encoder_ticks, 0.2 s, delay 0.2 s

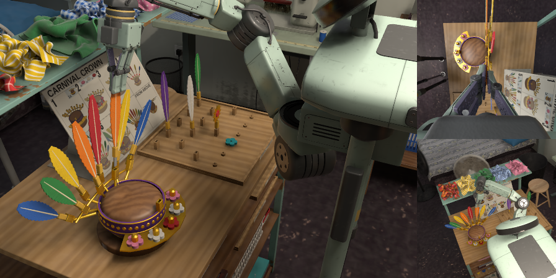R joints 49 119 -62 89 -49 102 148, 662 93 365, 0 26 -97, 100 -2 0, 1. Torso joints 606. Base. Camera 54 896 874, 35 -76 -56, -91 -42 1
2608,3405,1343,3057,1486,3211,3730,1,606,0,0,2048

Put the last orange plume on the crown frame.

2609,3402,1341,3061,1485,3208,3729,0,605,0,0,2048
